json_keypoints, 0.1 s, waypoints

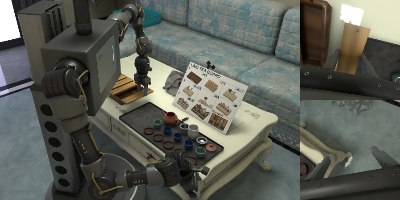R 559 -188 547, 47 14 -87, 13 -99 -9, 110. L 151 529 542, 0 0 -100, 81 -59 -1, 53. Base. Camera 522 -1007 1505, -17 82 -54, 98 21 0
{"right": {"points": [501.8, -205.8, 651.8, 550.1, -124.3, 553.5, 567.0, -252.6, 541.4]}, "left": {"points": [151.2, 528.6, 662.5, 180.3, 507.4, 542.3, 121.2, 550.6, 542.6]}, "base": [0.0, 0.0, 0.000]}

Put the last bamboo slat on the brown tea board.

{"right": {"points": [502.2, -205.7, 652.0, 550.4, -124.4, 553.6, 566.8, -252.8, 541.4]}, "left": {"points": [128.7, 556.7, 662.0, 155.4, 538.0, 542.0, 103.0, 576.8, 542.0]}, "base": [0.0, 0.1, 0.000]}
